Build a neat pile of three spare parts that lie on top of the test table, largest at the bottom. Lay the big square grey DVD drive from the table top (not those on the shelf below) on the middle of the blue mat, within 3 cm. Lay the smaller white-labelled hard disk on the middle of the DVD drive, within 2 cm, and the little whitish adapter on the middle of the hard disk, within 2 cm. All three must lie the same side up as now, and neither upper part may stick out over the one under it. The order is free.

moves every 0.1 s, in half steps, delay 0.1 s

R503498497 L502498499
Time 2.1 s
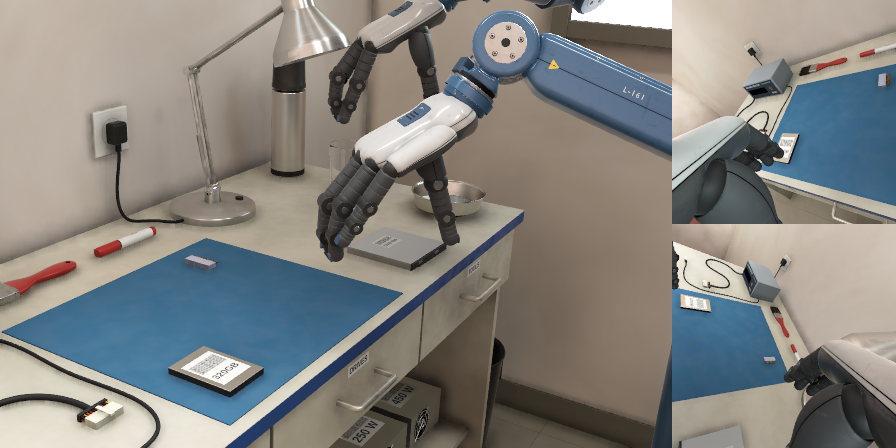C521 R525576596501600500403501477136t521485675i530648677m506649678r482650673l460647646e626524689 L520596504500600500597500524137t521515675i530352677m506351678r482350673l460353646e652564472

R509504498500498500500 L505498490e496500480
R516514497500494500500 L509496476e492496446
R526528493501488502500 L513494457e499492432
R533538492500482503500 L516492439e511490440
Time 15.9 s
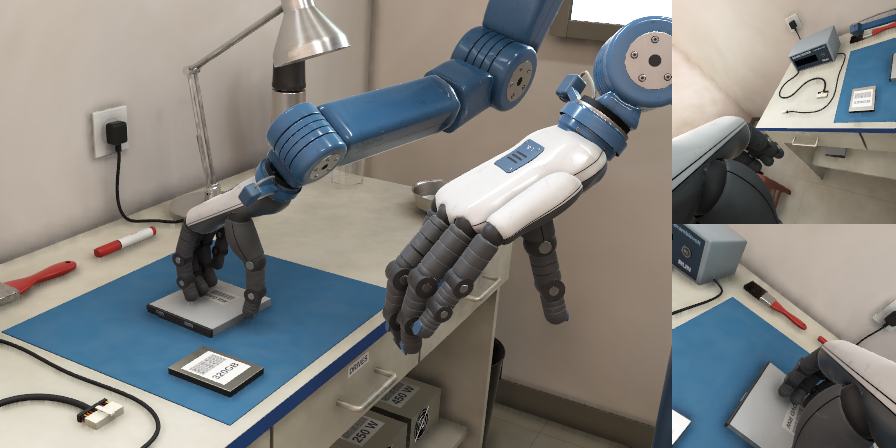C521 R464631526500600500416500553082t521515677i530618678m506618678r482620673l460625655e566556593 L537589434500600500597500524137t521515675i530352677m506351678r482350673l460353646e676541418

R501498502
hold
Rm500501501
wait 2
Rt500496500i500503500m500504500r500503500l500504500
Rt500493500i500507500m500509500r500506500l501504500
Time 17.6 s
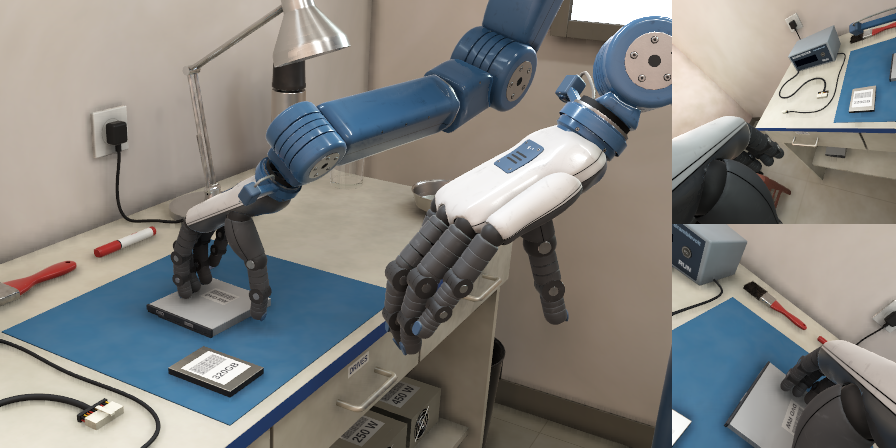C521 R464630526500600500416500554108t521503677i530630678m505634678r482631673l461633653e566556593 L537589434500600500597500524137t521515675i530352677m506351678r482350673l460353646e676541418

R500470503m500498500
R501470502
R501478502m500499500
R501490502
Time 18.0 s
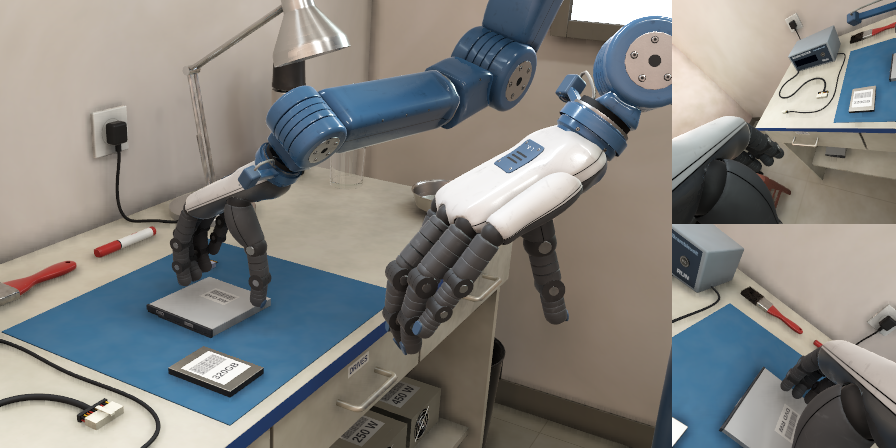C521 R464624526500600499416500554106t521503677i530630678m506631678r482631673l461633653e567556594 L537589434500600500597500524137t521515675i530352677m506351678r482350673l460353646e676541418

hold
hold
hold
R491498508499500498500
R479498518498500494500
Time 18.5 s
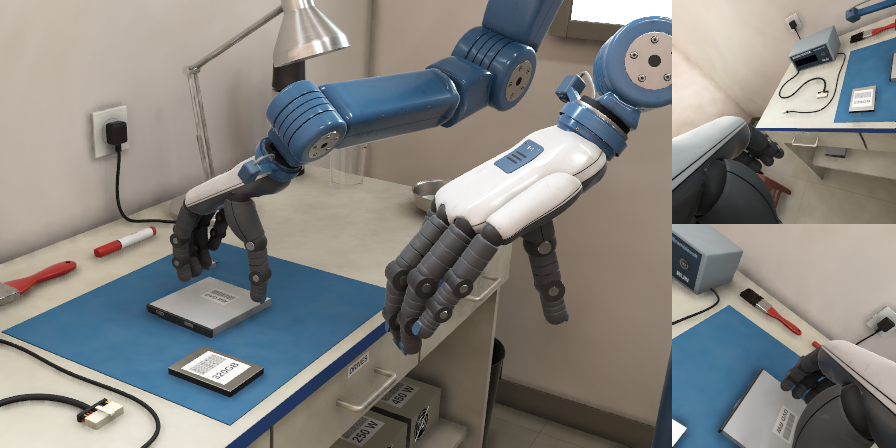C521 R464624526500600499416500554106t521503677i530630678m506630678r482631673l461633653e566556594 L537589434500600500597500524137t521515675i530352677m506351678r482350673l460353646e676541418

R467498526495500491500
R461500529492500491500
R464504529492500491500
R471508525495500491500
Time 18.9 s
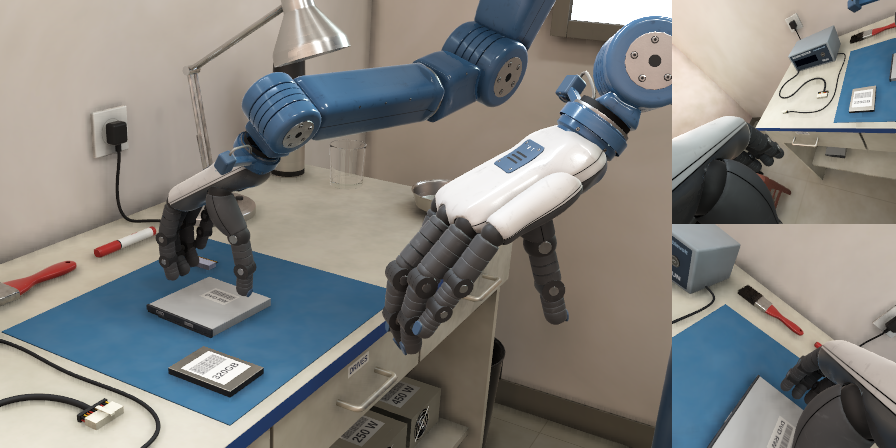C521 R457624530506600496416507553106t521503677i530630678m506630678r482631673l461633653e562554595 L537589434500600500597500524137t521515675i530352677m506351678r482350673l460353646e676541418

R483514514496500495500
R495520507
R500520503
R501514502
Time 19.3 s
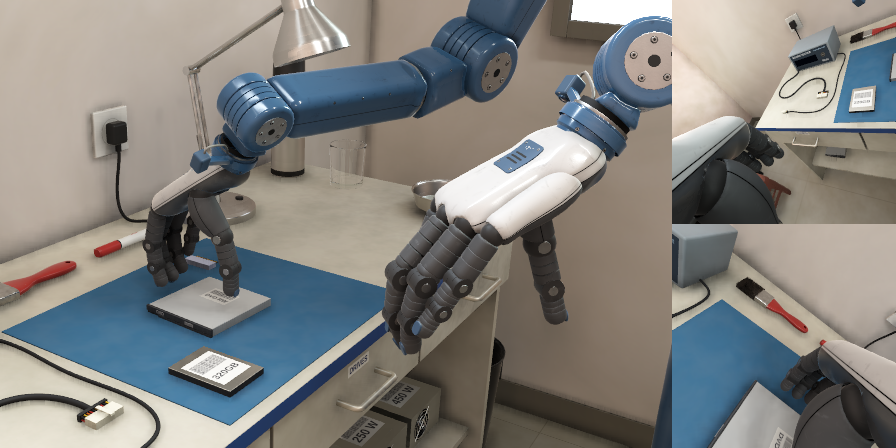C521 R453628533511599493416513553106t521503677i530630678m506630678r482631673l461633653e559553595 L537589434500600500597500524137t521515675i530352677m506351678r482350673l460353646e676541418

R506508500
R511504498500500500500
R516500494e499500498
R519498491
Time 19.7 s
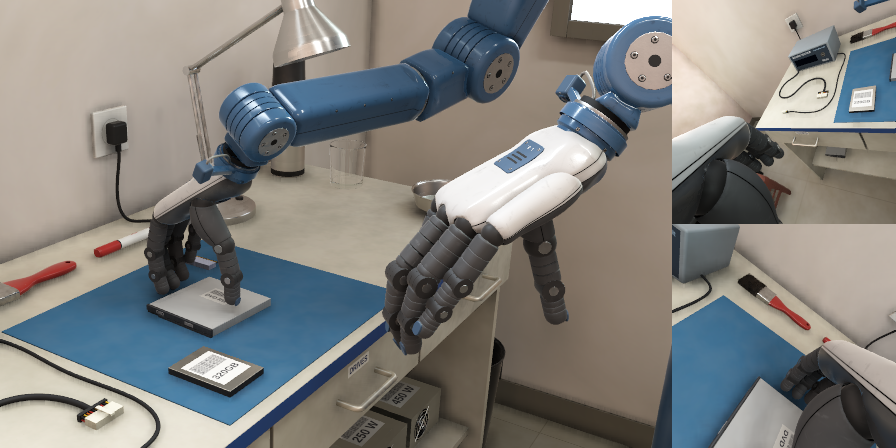C521 R454630532511599493416513553106t521503677i530630678m506630678r482631673l461633653e559553594 L537589434500600500597500524137t521515675i530352677m506351678r482350673l460353646e676541418

R519498491
R518498490i500499500
R515498492
R510498496
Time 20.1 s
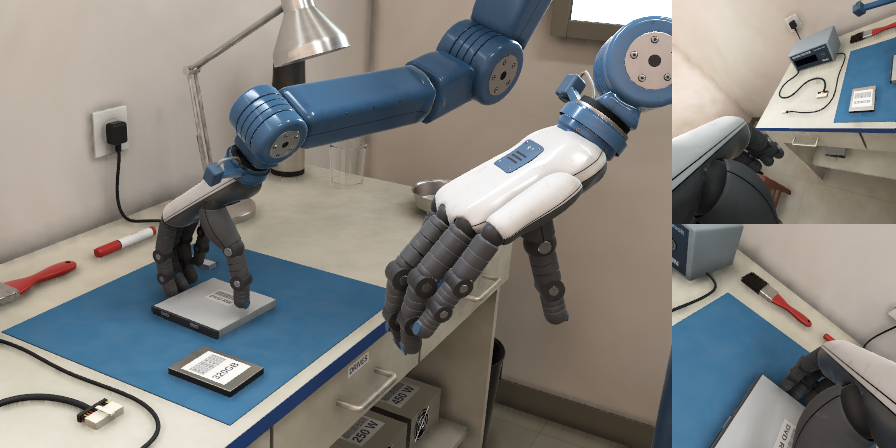C521 R458630530510599493416512553106t521503677i530630678m506630678r482631673l461633653e561554594 L537589434500600500597500524137t521515675i530352677m506351678r482350673l460353646e676541418

Ri500499500
hold
R500492503501500502500
R498486504503500503500
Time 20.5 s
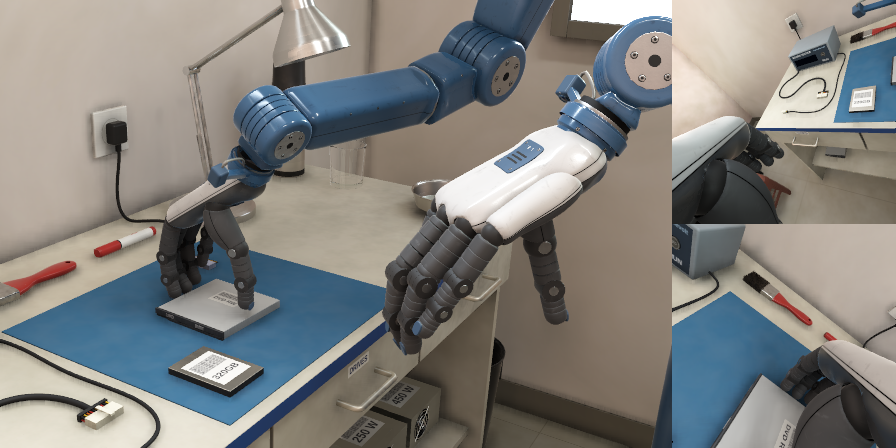C521 R459630529511599493416513553106t521503677i530630678m506630678r482631673l461633653e562554594 L537589434500600500597500524137t521515675i530352677m506351678r482350673l460353646e676541418

R498480504504500507500
R500476503508500512500
R503478500508500512500
R503484500506500510500
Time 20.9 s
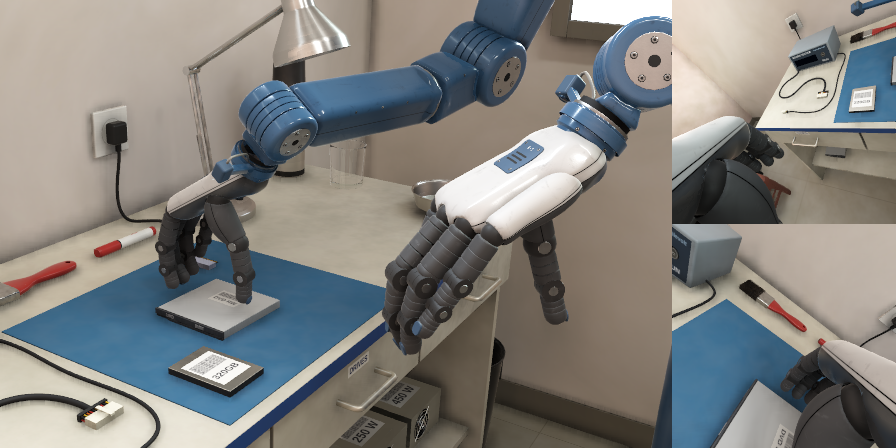C521 R458626530505600497416506553106t521503677i530629678m506630678r482631673l461633653e563554595 L537589434500600500597500524137t521515675i530352677m506351678r482350673l460353646e676541418

R504492502504500507500
R503498503
hold
hold
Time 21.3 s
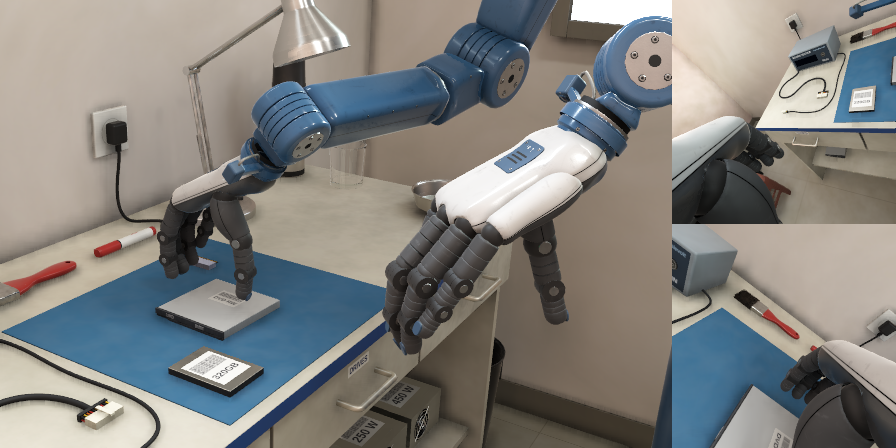C521 R458625530499600500416499553106t521503677i530629678m506630678r482631673l461633653e564555595 L537589434500600500597500524137t521515675i530352677m506351678r482350673l460353646e676541418

R503488492t500498500i500503500m500502500r500502500l500502499
R504480478t500496500i500504500m500504500r500504500l500503499
R509480458t500497500r500503500
R513488438
